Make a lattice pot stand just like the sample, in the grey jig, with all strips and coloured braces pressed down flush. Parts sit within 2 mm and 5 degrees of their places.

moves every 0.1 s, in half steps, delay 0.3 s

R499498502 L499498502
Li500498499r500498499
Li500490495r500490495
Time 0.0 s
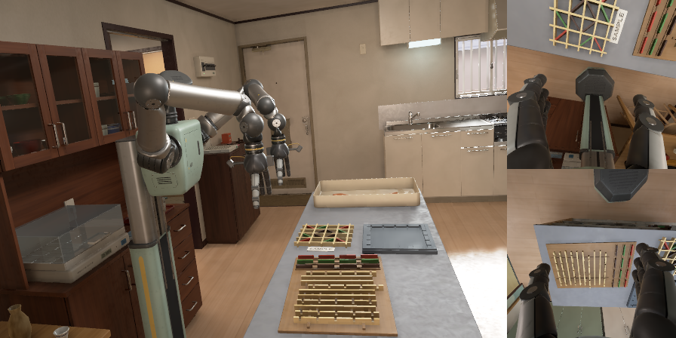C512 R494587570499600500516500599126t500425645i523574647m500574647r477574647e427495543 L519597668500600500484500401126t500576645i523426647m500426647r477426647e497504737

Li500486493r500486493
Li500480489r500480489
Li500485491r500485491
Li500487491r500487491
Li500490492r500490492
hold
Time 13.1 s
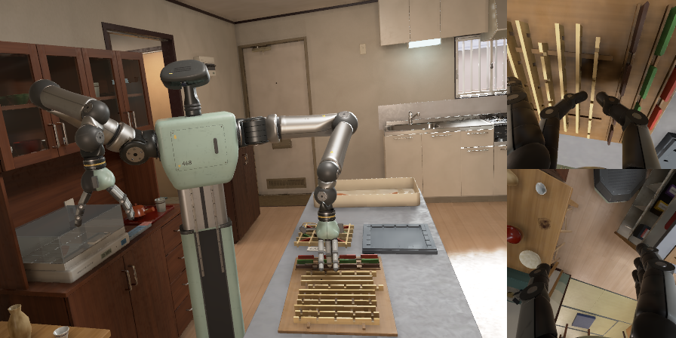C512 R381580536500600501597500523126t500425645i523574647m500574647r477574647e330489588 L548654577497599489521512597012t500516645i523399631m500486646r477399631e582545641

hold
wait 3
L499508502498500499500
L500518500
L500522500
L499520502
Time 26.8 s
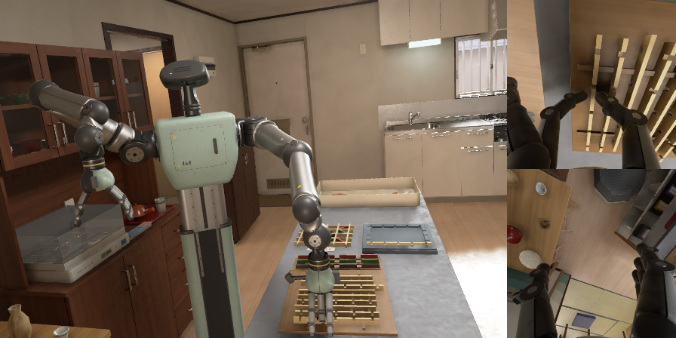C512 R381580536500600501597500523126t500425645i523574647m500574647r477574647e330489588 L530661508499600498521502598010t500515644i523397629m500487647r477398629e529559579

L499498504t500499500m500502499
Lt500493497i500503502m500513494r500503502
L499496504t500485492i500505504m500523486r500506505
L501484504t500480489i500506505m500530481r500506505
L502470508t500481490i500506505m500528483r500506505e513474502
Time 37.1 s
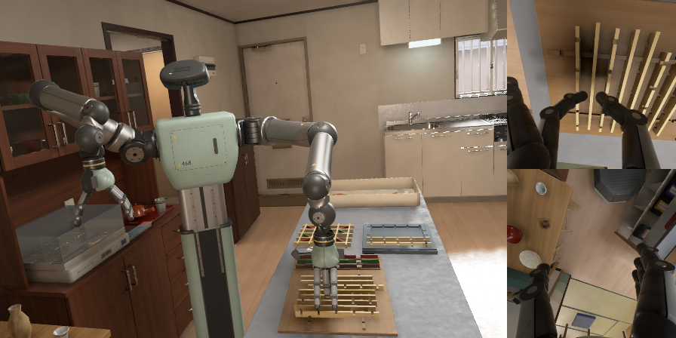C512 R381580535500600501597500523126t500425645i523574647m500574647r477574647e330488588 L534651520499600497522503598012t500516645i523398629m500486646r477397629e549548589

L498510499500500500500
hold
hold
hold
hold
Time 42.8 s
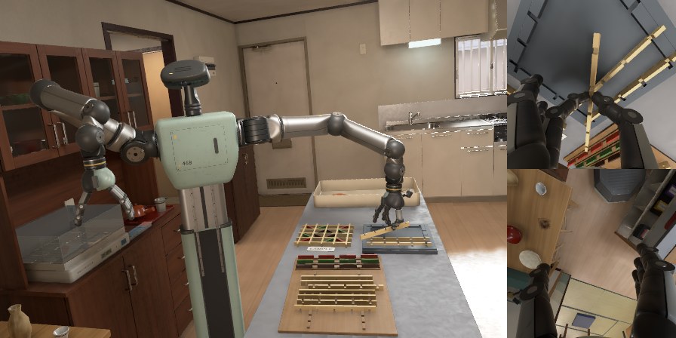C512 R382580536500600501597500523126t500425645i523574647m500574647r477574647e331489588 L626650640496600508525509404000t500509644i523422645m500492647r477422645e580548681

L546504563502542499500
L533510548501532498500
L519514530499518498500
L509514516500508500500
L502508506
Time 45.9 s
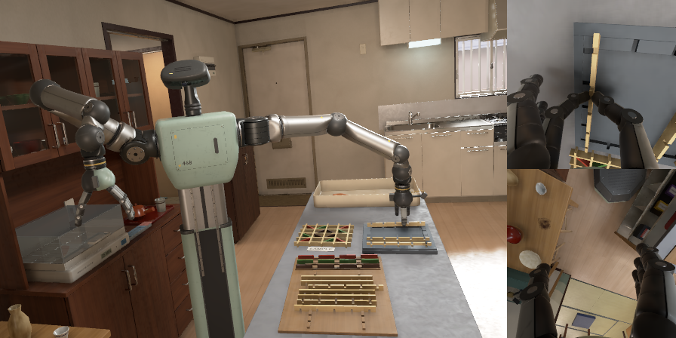C512 R382580536500600501597500523126t500425645i523574647m500574647r477574647e331489588 L644659664505599513473514405000t500509644i523422645m500492647r477422645e581548679

L496504501504500501500
L498504499507500502500
L498504499509500502500
L498504501508500500500
hold
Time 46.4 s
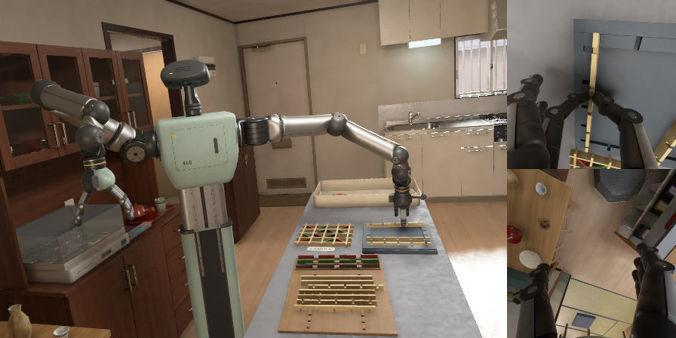C512 R381580536500600501597500523126t500425645i523574647m500574647r477574647e331489588 L643660664504599515473516405000t500509644i523422645m500492647r477422645e582549676

L499500502502500499500
hold
hold
L499498502t500486493i500501500m500524486r500501500
L499496502t500495498i500501500m500509496r500501500
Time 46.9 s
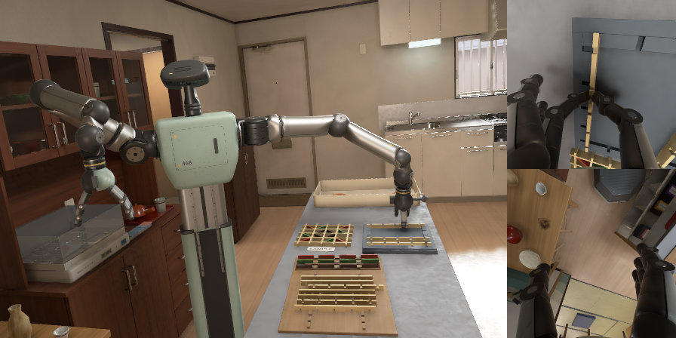C512 R381580536500600501597500523126t500425645i523574647m500574647r477574647e331489588 L643661664504598520473520406000t500509644i523422645m500492646r477422645e582549673

Lt500501500i500499500m500500501r500499500
Li500499500m500499500r500499500
hold
Lt500500499m500499499
Lt500503499m500498499
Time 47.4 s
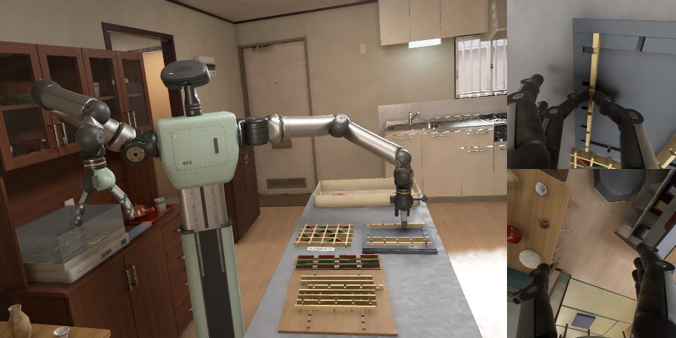C512 R382580536500600501597500523126t500425645i523574647m500574647r477574647e331488588 L644661664504598520473520406003t500511645i523421645m500490647r477421645e582549673

Lt500504499m500497499
Lt500504500
Lt500502500i500492496m500498500r500492496
Lt500501501i500486492r500486492
Lt500501501i500482488r500482488
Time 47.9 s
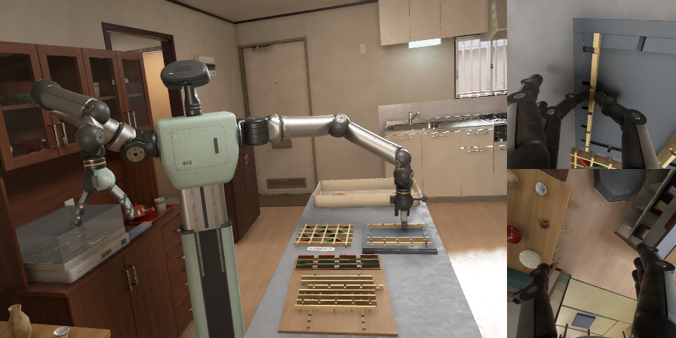C512 R382580536500600501597500523126t500425645i523574647m500574647r477574647e331489588 L644661664504598520473520406009t500514644i523421645m500487646r477421645e582549673

Li500487491r500487491
Li500490492r500489492
Li500494496
Li500496497r500495496
Li500497498
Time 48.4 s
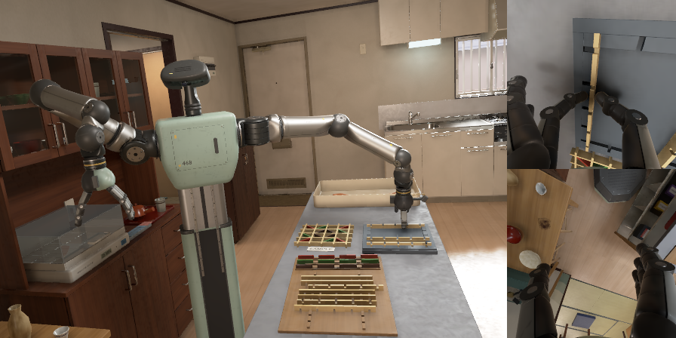C512 R382580536500600501597500523126t500425645i523574647m500574647r477574647e331489588 L644661664504598520473520406011t500516645i523403633m500486646r477402633e582549673

L498496501
L498484501
L496470499
L488458487
L477452467498498501500
L461466434
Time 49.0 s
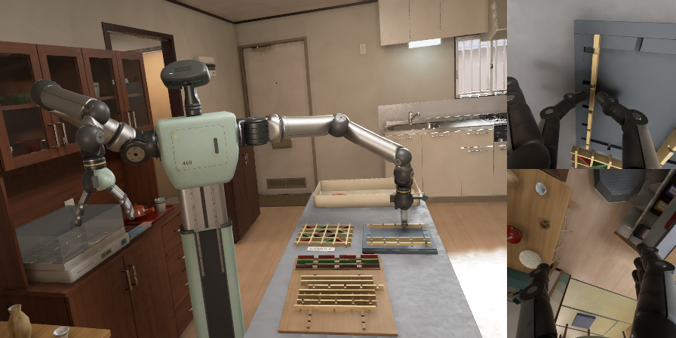C512 R382580536500600501597500523126t500425645i523574647m500574647r477574647e331489588 L644658664504598520472520406011t500516645i523398629m500486646r477397629e582549675

L449486409498498501500
L445496393
L440498386498498501500
L439498387496498501500
L438498391496498501500
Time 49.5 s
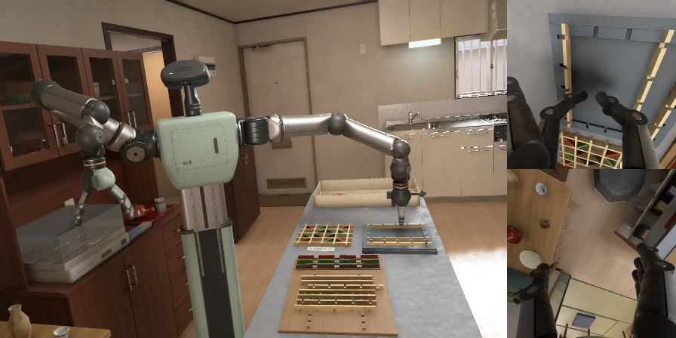C512 R381580536500600501597500523126t500425645i523574647m500574647r477574647e331489588 L633651644504598518474519405011t500516645i523398630m500486646r477397629e582547675

L440498393496498501500
L439498389496498501500
L442498392496498501500
L441498388
L439498389496498501500
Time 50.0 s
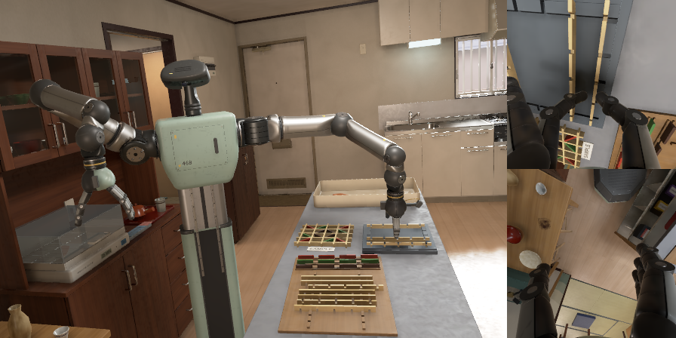C512 R382580536500600501597500523126t500425645i523574647m500574647r477574647e331488588 L617651613503599516476516404011t500516645i523398630m500486646r477397629e583547660

L440496391
L440496391496498501500e480502408
L439498389e470492400
L442496390496498499500e467492397
L442496392
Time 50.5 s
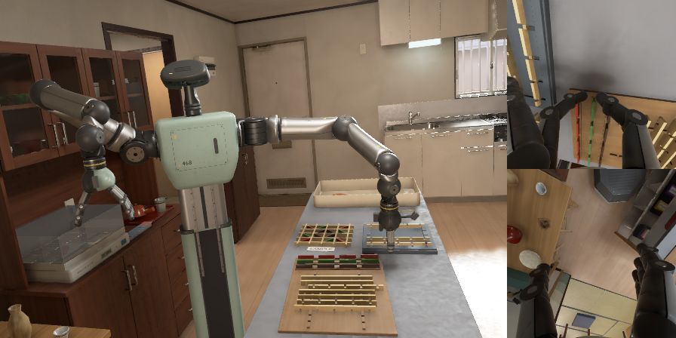C512 R382580536500600501597500523126t500425645i523574647m500574647r477574647e330489588 L601651582502599513477513404011t500516645i523398630m500486646r477397629e581549637

L446498404
L451500415496500499500
L460506429496498499500
L470510449
L482514468
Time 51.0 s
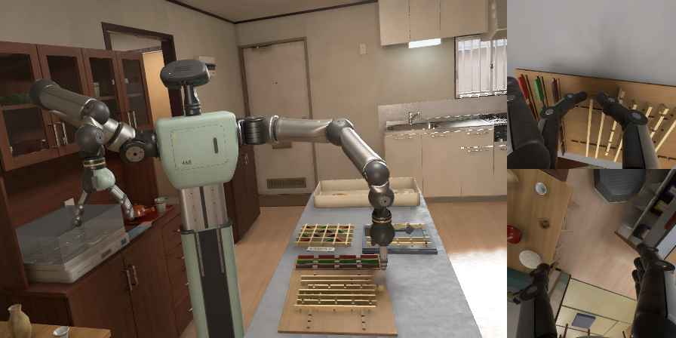C512 R381580535500600501597500523126t500425645i523574647m500574647r477574647e330488588 L586651554502599511478511403011t500516645i523398630m500486646r477397629e570549612

L492516486
L497510497
L498502501
hold
hold
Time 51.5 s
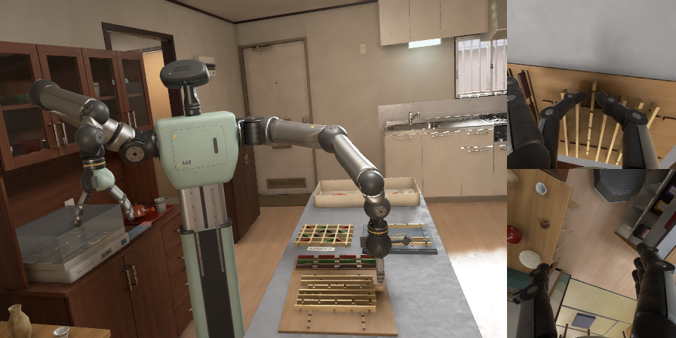C512 R381580536500600501597500523126t500425645i523574647m500574647r477574647e330488588 L581655545502599510479510403011t500516645i523398630m500486646r477397629e563552603

hold
hold
L499498504
L500498506
hold
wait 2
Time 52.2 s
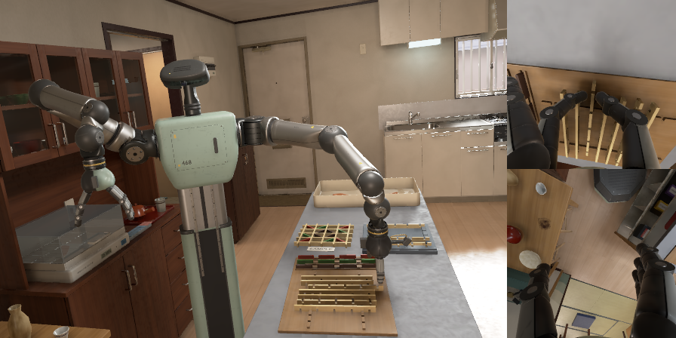C512 R381580536500600501597500523126t500425645i523574647m500574647r477574647e330488588 L581655545502599510479510403011t500516645i523398630m500486646r477397629e564552603

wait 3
L496510501
L496522499
L496526501
L498522501
L501516502
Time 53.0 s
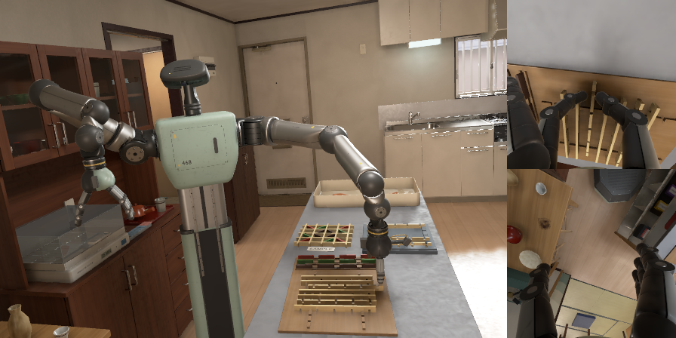C512 R381580536500600501597500523126t500425645i523574647m500574647r477574647e330488588 L581656545502599510479510403011t500516645i523398630m500486646r477397629e562554603

L499510502t500498500m500501500
L499506502t500495500m500504500
L499502502
Lt500495500m500504500
Lt500495500m500504500
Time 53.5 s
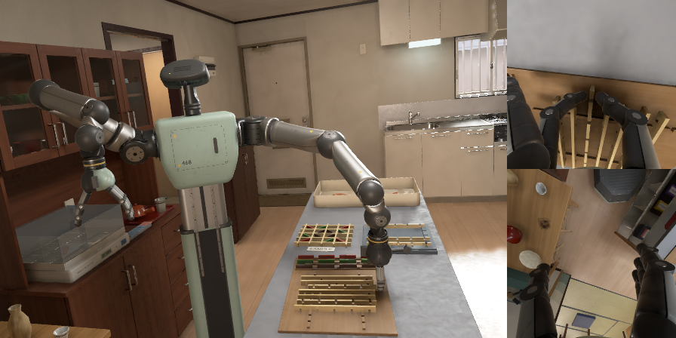C512 R381580536500600501597500523126t500425645i523574647m500574647r477574647e330488588 L581662545502599510479510403011t500515645i523398630m500487646r477397629e561557601

Lt500499500m500501500
Lt500493496i500501501m500512494r500502502
L499496504t500486492i500504504m500523487r500505504
L499486504t500481489i500507506m500530482r500506505
L499470504500498500500i500507506m500528483r500506505
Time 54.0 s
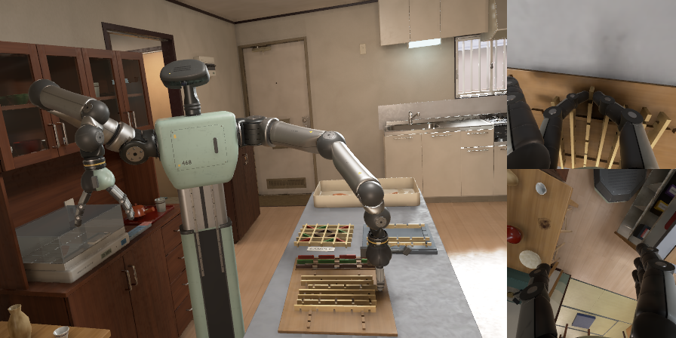C512 R381580536500600501597500523126t500425645i523574647m500574647r477574647e330488588 L581662545502599510479510403003t500511645i523398630m500490647r477397629e561557601

L500452513500492500500i500507505r500506505
L503442524500482500500i500507505r500506505
L508454546501464502500r500507505e534468538
L512474567501448502500i500507504e542476556
L515490577501440502500e541480565
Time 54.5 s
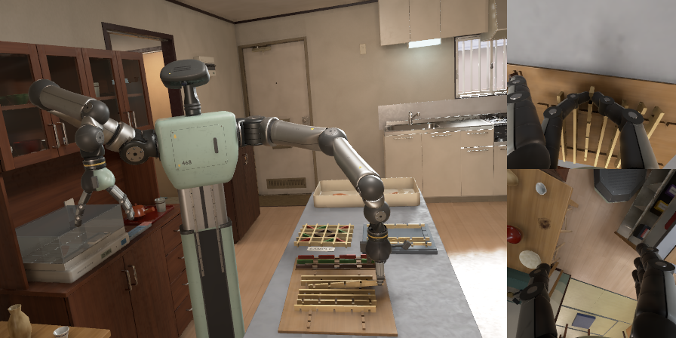C512 R381580535500600501597500523126t500425645i523574647m500574647r477574647e330488588 L581655546501599510483510402000t500509644i523407637m500491645r477405636e566552606

L516496579501436502500i500505503r500503502
L516498579501436502500i500506503r500503502
L513500578501438502500
L513500578500436500500
L513498578498436501500i500504502
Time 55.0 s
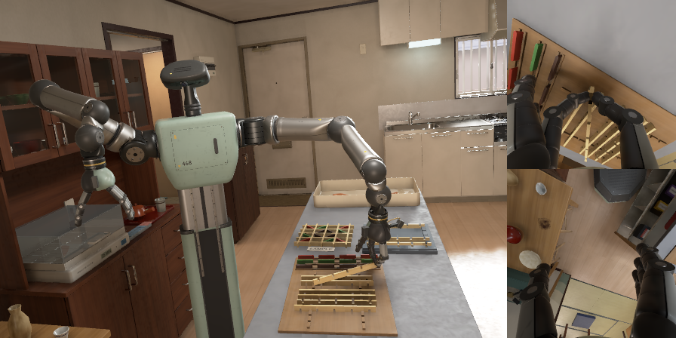C512 R381580536500600501597500523126t500425645i523574647m500574647r477574647e330489588 L585650565495599509535510407000t500509644i523415642m500491645r477412640e577547626

L516498579499436502500
L514498579501438502500
L513498578500438500500
L513498578498436501500
L513498578498436501500
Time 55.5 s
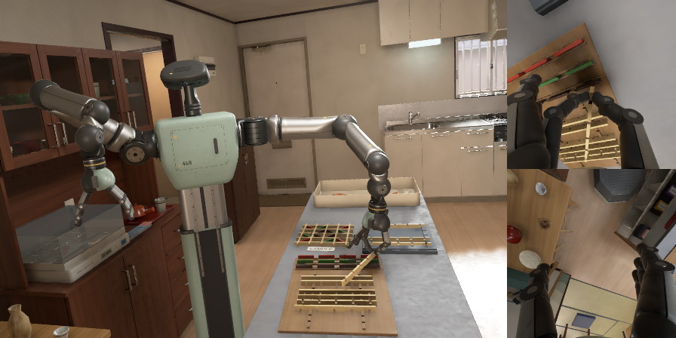C512 R381580536500600501597500523126t500425645i523574647m500574647r477574647e330489588 L589650586489599504582511443000t500509644i523421645m500491645r477414642e583548651

L514498579498438501500
L513498578498438501500
L513498578498436501500
L511498578500436500500
L511498578500436500500e477496576
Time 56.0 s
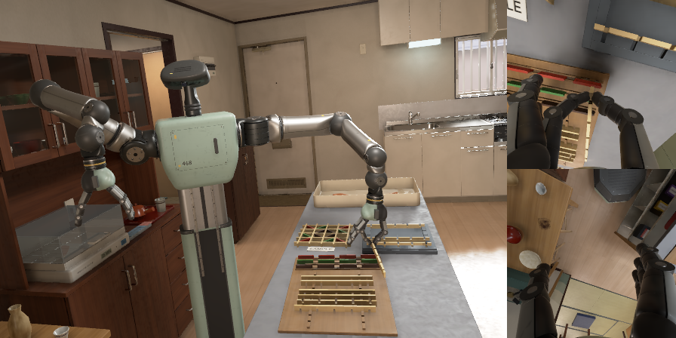C512 R382580536500600501597500523126t500425645i523574647m500574647r477574647e331489588 L594650607489599496599511500000t500509644i523421645m500491645r477414642e582546676

Re501504498 L511498578498438501500e469500578
L511496578498438499500e467502577
L511496578499436498500
L512500576500438500500
L511500572499444498500
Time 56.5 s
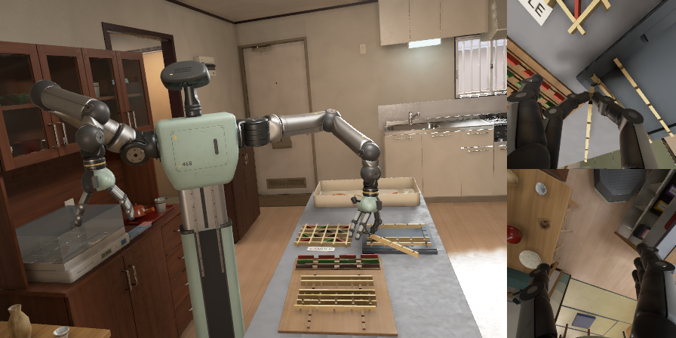C512 R382580536500600501597500523126t500425645i523574647m500574647r477574647e331489588 L598650628493599489581512557000t500509644i523421645m500491645r477414642e574545698

L509500564499448498500
L507506550499458498500
L505512538499468498500e480512525
L501518525500480500500
L500518515500490500500
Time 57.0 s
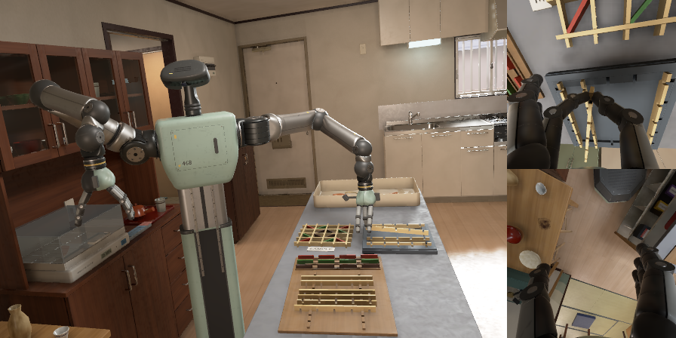C512 R381580536500600501597500523126t500425645i523574647m500574647r477574647e331489587 L601650646501599487540512591000t500509644i523421645m500491645r477414642e565544712

L499510504
L499502502
hold
hold
hold
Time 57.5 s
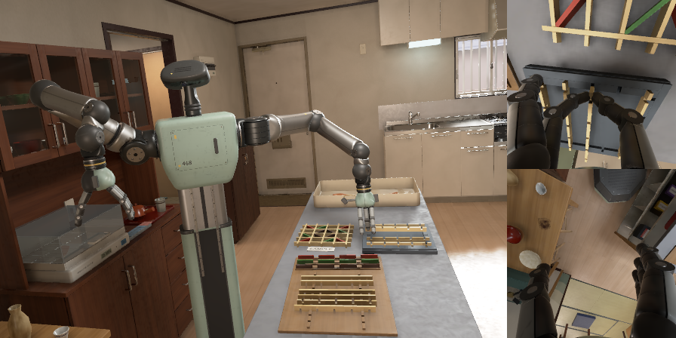C512 R382580536500600501597500523126t500425645i523574647m500574647r477574647e331489587 L602655651503599487528512595000t500509644i523421645m500491645r477414642e564546714

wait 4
L498498499
hold
hold
hold
L498500501
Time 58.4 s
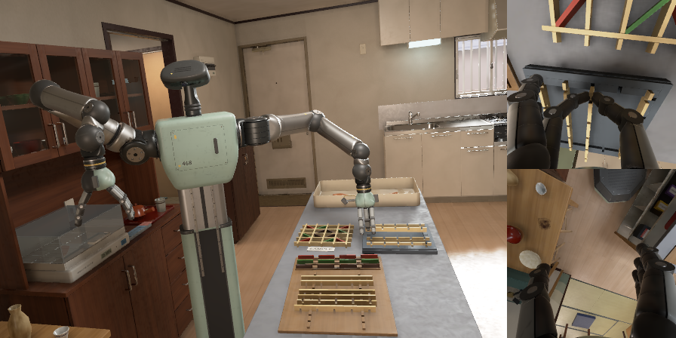C512 R382580536500600501597500523126t500425645i523574647m500574647r477574647e331489587 L602655651503599487528512595000t500509644i523421645m500491645r477414642e564546714

L500504500498500501500
L501508498499500502500
L499508498499500502500
L498506499499500502500
L498506501
L499504504
L500502506
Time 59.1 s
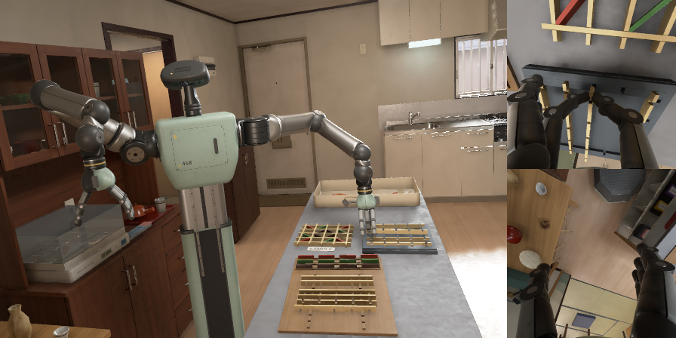C512 R382580536500600501597500523126t500425645i523574647m500574647r477574647e331489587 L603657650501599486528513595000t500509644i523421645m500491645r477414642e565547712

L499502504
L498502501
L499500498
L501500498
L502502499499500498500
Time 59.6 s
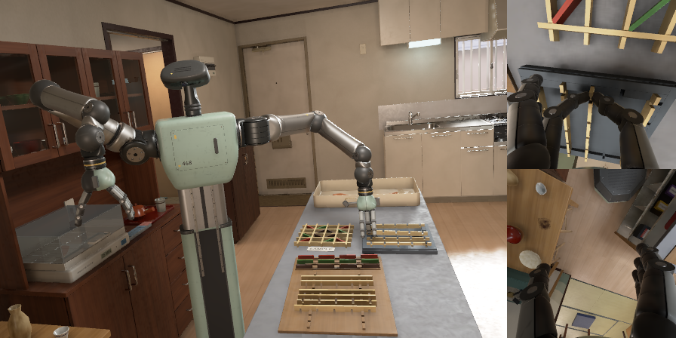C512 R381580536500600501597500523126t500425645i523574647m500574647r477574647e331489587 L603658650500599486528514595000t500509644i523421645m500491645r477414642e565547712

L499502502499500496500
L499502502
L498502501
L498502501
hold
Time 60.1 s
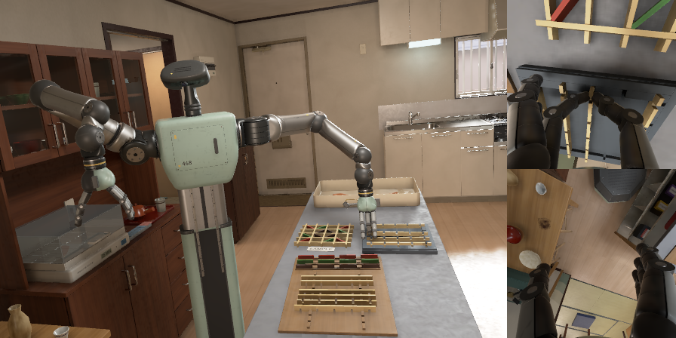C512 R381580536500600501597500523126t500425645i523574647m500574647r477574647e331489587 L603659650502599485528513595000t500509644i523421645m500491645r477414642e565547712

hold
hold
L498488501
L498478501
L498474501
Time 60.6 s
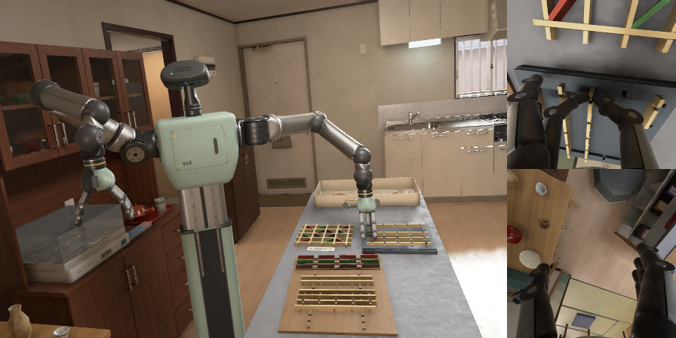C512 R382580536500600501597500523126t500425645i523574647m500574647r477574647e331489587 L603660650502599485528513595000t500509644i523421645m500491645r477414642e565547712

L497478503
L497486503
hold
Lt500483492i500501500m500529483
L498498501
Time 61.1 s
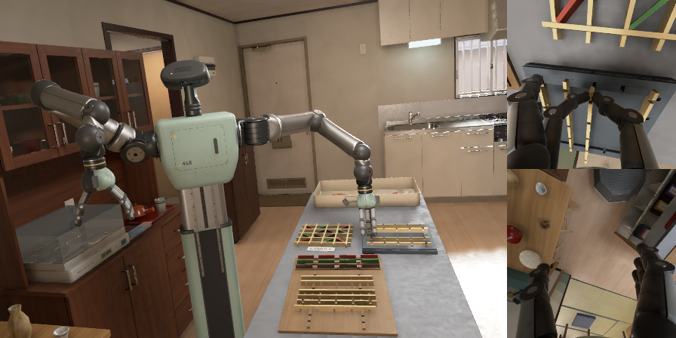C512 R381580536500600501597500523126t500425645i523574647m500574647r477574647e331489587 L603655650502599485528513595000t500509644i523421645m500491645r477414642e564546713

hold
hold
hold
hold
L498500501
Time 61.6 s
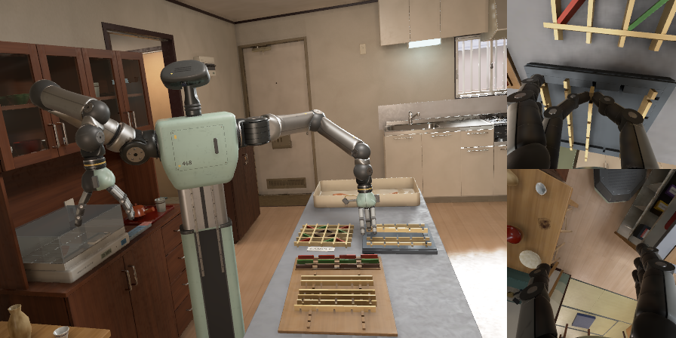C512 R382580536500600501597500523126t500425645i523574647m500574647r477574647e331489587 L603655650502599485528513595000t500509644i523423645m500492645r477414642e564546713

L498504501
L496508501
L496508501500498500500
L496506501
L498502501501500502500
L499500502
L499500502
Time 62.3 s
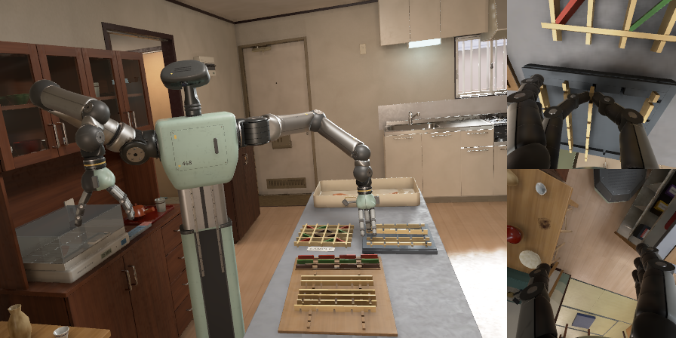C512 R382580536500600501597500523126t500425645i523574647m500574647r477574647e331489587 L603657650502599486527513595000t500509644i523423645m500492645r477414642e565546712

L499502502
L499500502
L499500504
hold
hold
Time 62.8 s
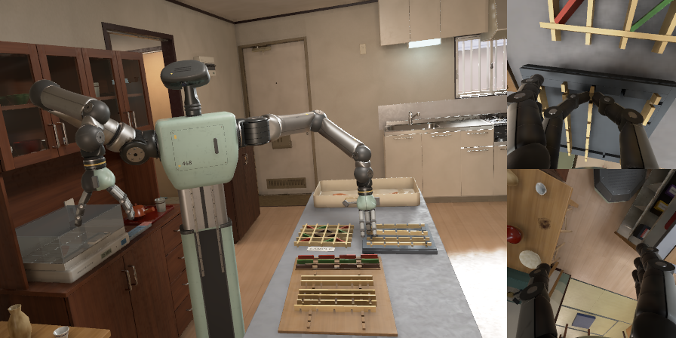C512 R382580536500600501597500523126t500425645i523574647m500574647r477574647e331489587 L603658650501599486527513595000t500509644i523423645m500492645r477414642e565546712

L498500501
hold
hold
L499500498
Le498508501
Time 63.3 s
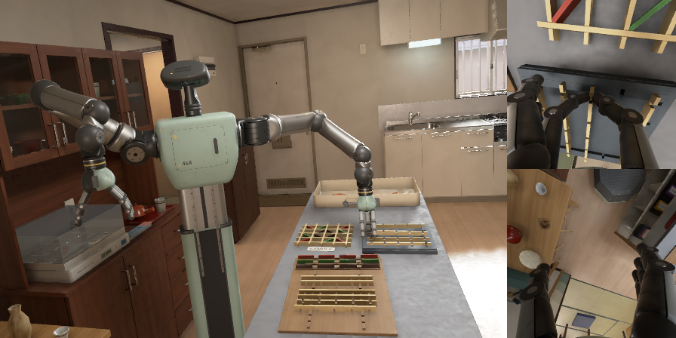C512 R382580536500600501597500523126t500425645i523574647m500574647r477574647e331489587 L603658650501599486527513595000t500509644i523423645m500492645r477414642e565546711

L500500500
L501500502499500498500
hold
L501500502499500498500
L499500502499500496500
